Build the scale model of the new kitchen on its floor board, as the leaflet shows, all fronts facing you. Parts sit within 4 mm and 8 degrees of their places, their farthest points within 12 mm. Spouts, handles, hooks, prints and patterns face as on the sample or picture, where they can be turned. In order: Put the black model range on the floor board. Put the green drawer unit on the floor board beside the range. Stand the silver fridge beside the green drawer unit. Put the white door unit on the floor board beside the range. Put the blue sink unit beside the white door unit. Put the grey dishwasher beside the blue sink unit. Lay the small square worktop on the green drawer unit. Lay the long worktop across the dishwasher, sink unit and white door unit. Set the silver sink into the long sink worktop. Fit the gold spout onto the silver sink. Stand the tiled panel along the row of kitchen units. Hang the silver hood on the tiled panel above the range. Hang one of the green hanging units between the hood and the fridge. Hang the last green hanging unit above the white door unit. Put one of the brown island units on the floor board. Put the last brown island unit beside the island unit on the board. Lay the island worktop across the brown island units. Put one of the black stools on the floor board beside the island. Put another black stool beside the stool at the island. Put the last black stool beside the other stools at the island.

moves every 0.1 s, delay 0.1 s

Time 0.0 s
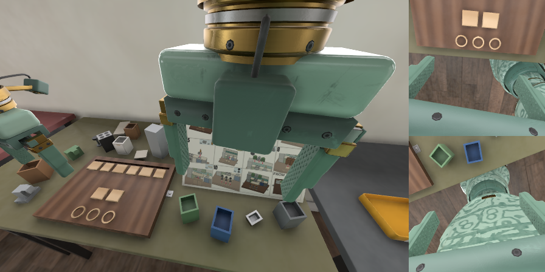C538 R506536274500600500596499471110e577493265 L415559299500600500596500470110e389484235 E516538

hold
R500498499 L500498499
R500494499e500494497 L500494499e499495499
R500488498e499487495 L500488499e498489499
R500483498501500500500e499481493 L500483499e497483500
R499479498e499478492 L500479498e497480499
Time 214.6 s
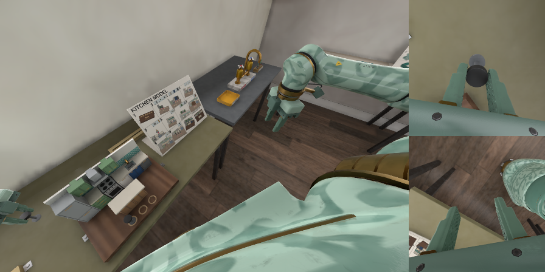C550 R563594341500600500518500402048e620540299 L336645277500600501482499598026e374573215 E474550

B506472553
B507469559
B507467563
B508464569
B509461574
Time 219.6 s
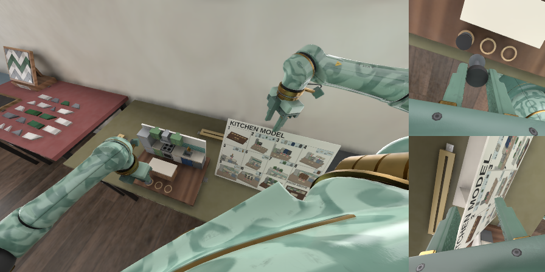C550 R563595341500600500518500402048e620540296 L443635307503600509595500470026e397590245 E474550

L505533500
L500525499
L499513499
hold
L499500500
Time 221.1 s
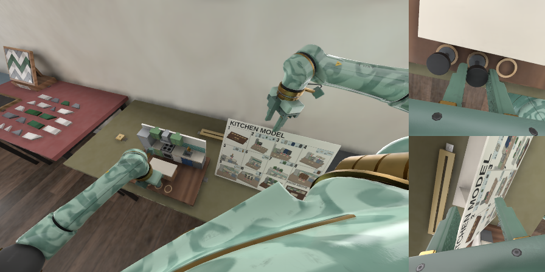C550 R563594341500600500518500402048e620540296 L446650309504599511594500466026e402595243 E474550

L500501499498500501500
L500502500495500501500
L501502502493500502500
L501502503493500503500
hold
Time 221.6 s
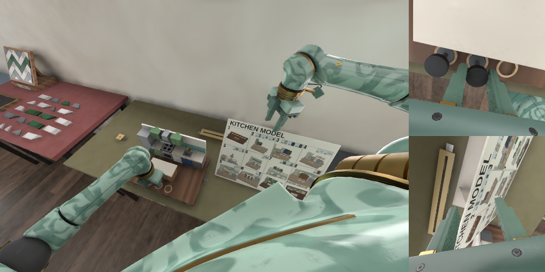C550 R563594341500600500518500402048e620540296 L446651309501600502594500466027e405594248 E474550

hold
hold
R503493501 L499501500500500500510
R508488503500499499500 L500501500500500500509
R519491508500499498500
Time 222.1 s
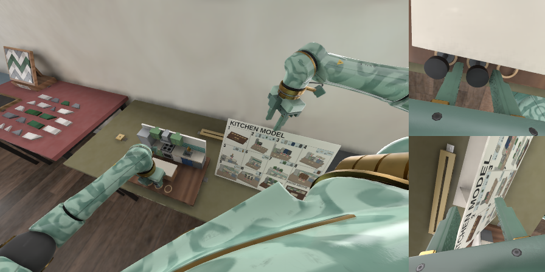C550 R564592341501600500519500402048e621540296 L446652309500600501594500466035e406594248 E474550

R531500513500498498500 L500497500
R543513519501497497500 L500490500
R550524523501496495500 L498482498
R553532524502495493500 L489475491
R552535524502494493500e501506495 L478471483
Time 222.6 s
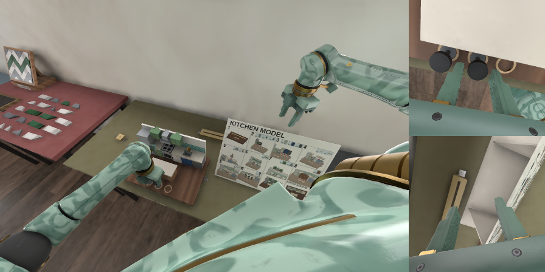C550 R586600351507600502524500403048e623543290 L444645308500600502594501466035e401592248 E474550

R551536523503494493500 L467467474
R550537523503494492500 L460466467
R549540522503494492500 L458467464499499500500e461478466
R548542523503493493500 L456467464e463476462
R545544522503494493500 L456468464e466473460
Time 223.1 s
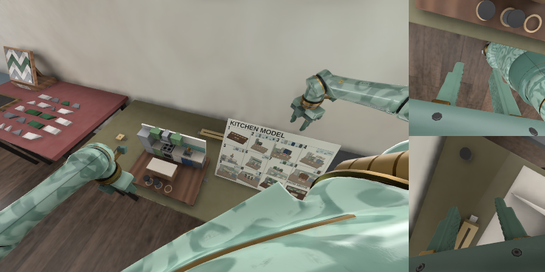C550 R615623365520598507536499407048e621543294 L422626290500600502594501467035e382581232 E474550

R541547520504494494500 L455469463
R533549517504495495500 L455469462498500499500
R525547512503496496500e478514528 L455470462
R515537508502497497500e484520518 L455469462
R507526502 L456469462
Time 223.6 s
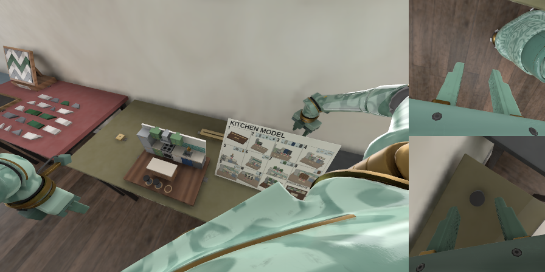C550 R629645371526596511542499409048e612546308 L400611272500600501594500467035e368563207 E474550

R501512501 L455469462
L454470462
R499500500 L457472465
L462475469
L472482476
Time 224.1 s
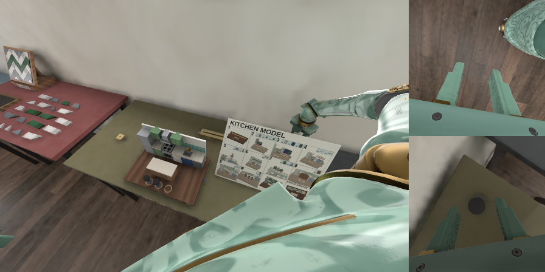C550 R629648371526596512543500410048e611548310 L377596255500600501594500467035e368541182 E474550

L483490484
L492496493
L497498498
hold
hold
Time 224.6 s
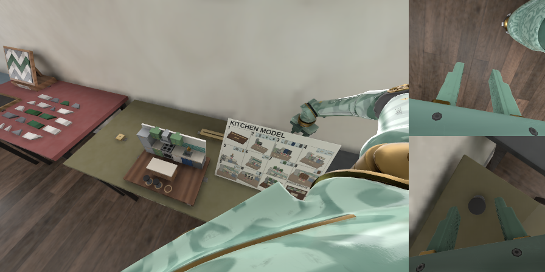C550 R629648371526596512543500410048e611548309 L373594250500600500594500467035e370537178 E474550

R500506501
R500513501
R500518501
R500519501
R501515500
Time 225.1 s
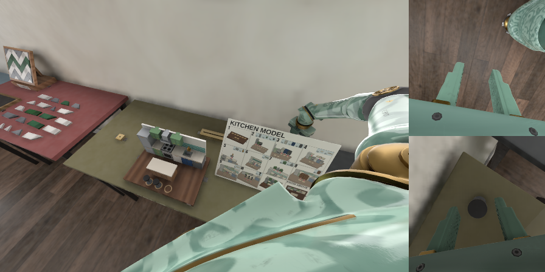C550 R629656372526596512543500410048e607552313 L373594251500600500594500467035e370537178 E474550

R500510500
R500505500
hold
hold
R500499500500500499474
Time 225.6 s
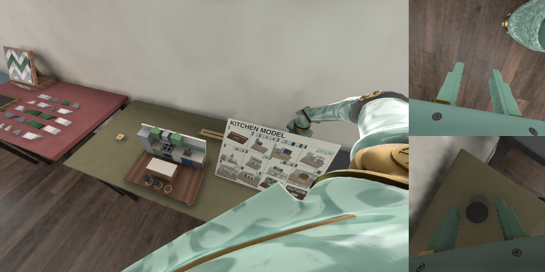C550 R629658372526596512543500410048e605555314 L373594251500600500594500467035e370537178 E474550

hold
R500500500
hold
hold
R500500499500500500495
hold
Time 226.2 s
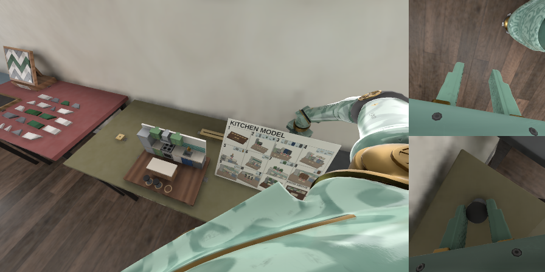C550 R629658372527595512543500410027e605555314 L373594251500600500594500467035e370537178 E474550

hold
hold
R500491500
R500480500
R500462499500502501500
R499447497500505501500
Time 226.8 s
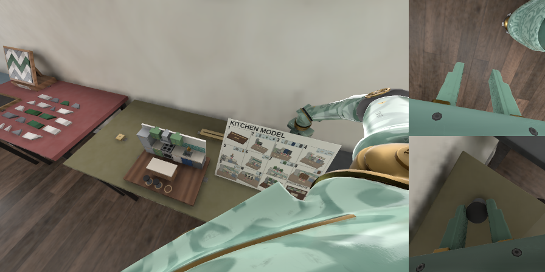C550 R629652372527595512543500410027e609549310 L373594251500600500594500467035e370537178 E474550

R497438496500508501500 L500500499
R494435494500511500500
R490434491499513500500
R486435487499514501500
R480438482499516501500
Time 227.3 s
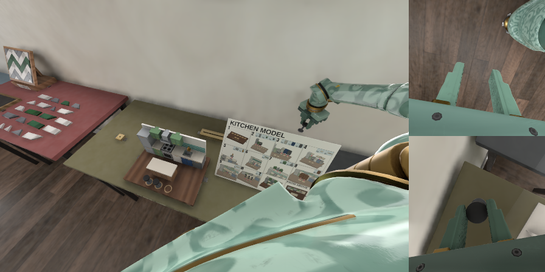C550 R625619369528596508526501404027e621541295 L373594251500600500594500467035e370537178 E474550

R473440477499517501500
R466447473499518501500
R459455468499518501500
R453465464499519501500
R449474462499520501500
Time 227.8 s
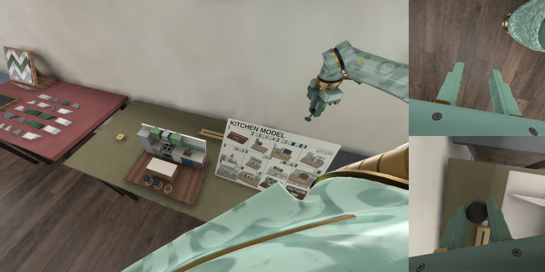C550 R608591355527596500496501400027e624540289 L373594251500600500594500467035e370537178 E474550

R445484460499521501500
R443491460499521501500
R441496461499521502500
R439499462499522502500
R439500465499522502500
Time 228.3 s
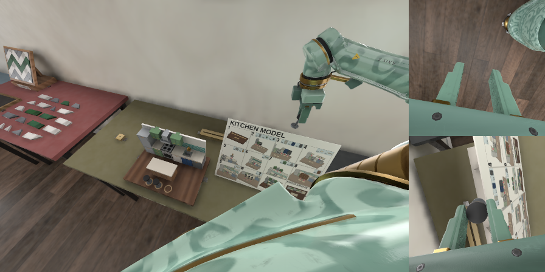C550 R579585335524597491459501409027e621538295 L373594251500600500594500467035e370537178 E474550

R437500467499522502500
R436500469500522502500e473491538
R435501471500522502500e467491541
R433501473500523502500e459494543
R432501475500523502500
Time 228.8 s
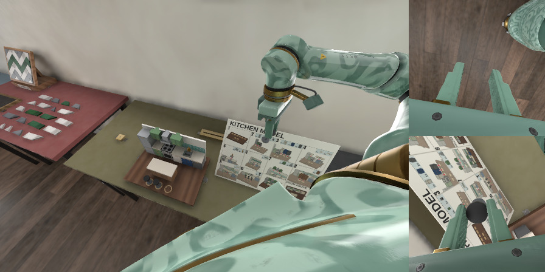C550 R546586319517597484427501432027e605535316 L373594251500600500594500467035e370537178 E474550

R432499478500522502500
R431500480500522502500
R430501482500522502500
R430502484500521502500
R430505486500521501500e432511517
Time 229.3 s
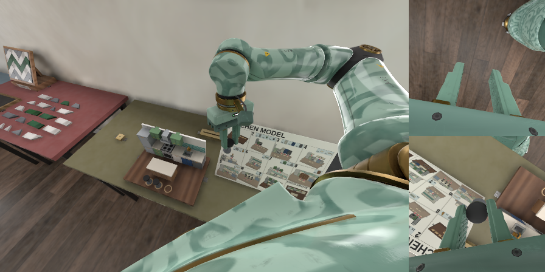C550 R510585309508598480406501466027e574539334 L373594250500600500594500467035e370537178 E474550

R431510488500520501500
R432518490501519501500
R436526491501518502500
R442536492501518501500
R448545494501517501500
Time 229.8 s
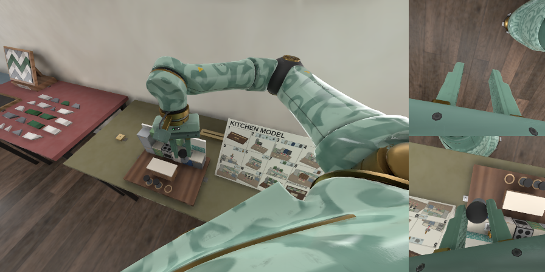C550 R476594305501598480400501500027e543549336 L373594251500600500594500467035e370537178 E474550

R458554495501516501500
R467560496501515501500
R477565497501514501500
R484567498501512501500
R492565498501509501500
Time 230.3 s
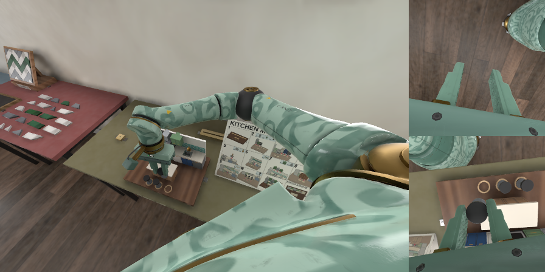C550 R458624303496598482404501527027e531568328 L373594251500600500594500467035e370537178 E474550

R497560499500506501500
R499546499500503501500
R500530499
R501514498
hold
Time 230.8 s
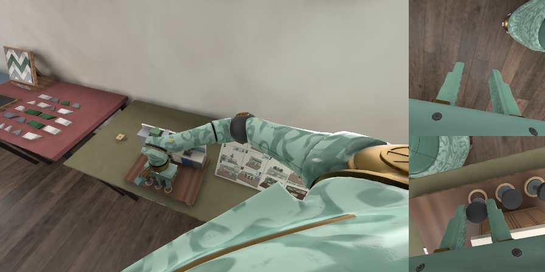C550 R456648303494598482406500534027e530579322 L373594251500600500594500467035e370537178 E474550

R500500499
hold
hold
R500501498
R500501497499500501500
R500501497
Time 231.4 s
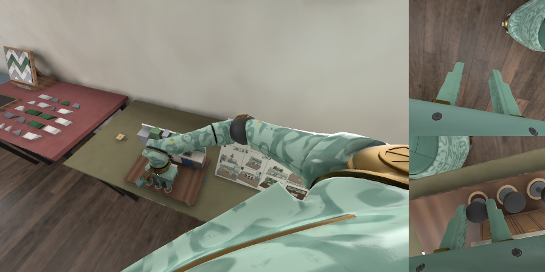C550 R456649302493598482406500534027e530580322 L373594251500600500594500467035e370537178 E474550

R500502498499501501500
R500503499
R500503500
R500502499
R500502498
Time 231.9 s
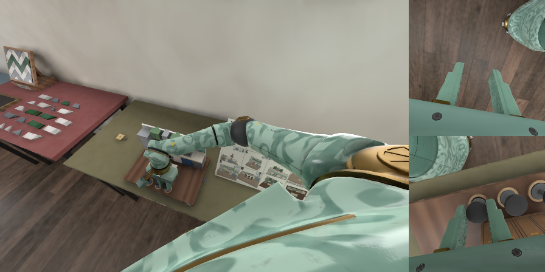C550 R456650302492598481406499535027e531581321 L373594251500600500594500467035e370537178 E474550

R500502499497500501500
R501502501495500502500
R502502503493500503500
R502502503493500503500
R501502502
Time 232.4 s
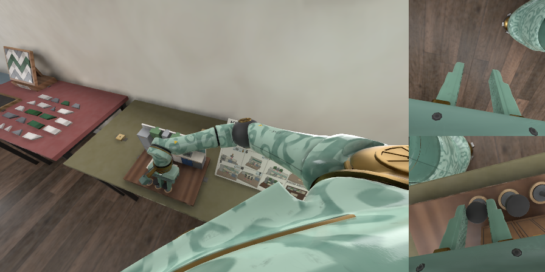C550 R456651302489595472406499535027e533583320 L373594251500600500594500467035e370537178 E474550

hold
R500501500500500500500
hold
R500501499500500500510
R500501499500500500509
hold
